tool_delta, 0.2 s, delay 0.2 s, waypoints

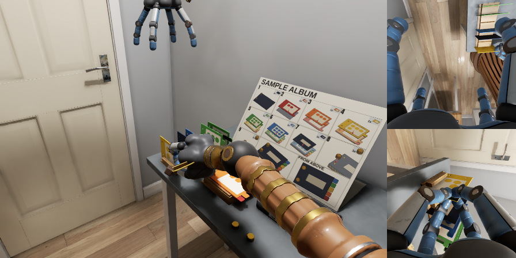R -48 413 646, -53 42 73, 40 -64 66, 2, tips 0 -10 178, 11 0 178, 0 11 178, -11 1 178. L -107 104 926, 0 100 0, 97 0 -23, 195, tips 0 110 179, 110 0 179, 0 -110 179, -110 0 179. Base. Camera 496, 0 45 89, 100 0 0

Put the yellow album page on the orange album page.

R523524464500500501498t500522485i471500477m500469477r531499476 L500500500500500500500 B500500500
